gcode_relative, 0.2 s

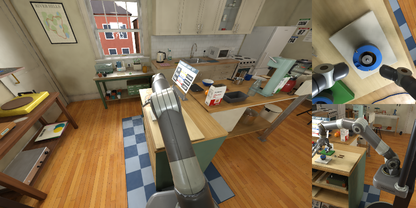R 725 62 106, 9 2 -100, 43 90 6, 48, tips 0 -36 162, 30 124 157, 0 35 165, -30 124 157. Base. Camera 4 148 684, 80 -8 -59, -10 -99 0

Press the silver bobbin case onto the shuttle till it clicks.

G91 G1 X-6.5 Y-14.7 Z4.4 A-2.0 B-8.3 C9.0 S41.9
M100 (thumb) 0.0 4.4 -4.8
M100 (index) 0.0 1.2 -0.4
M100 (middle) 0.0 -5.3 -6.1
M100 (ring) 0.0 2.5 -1.5
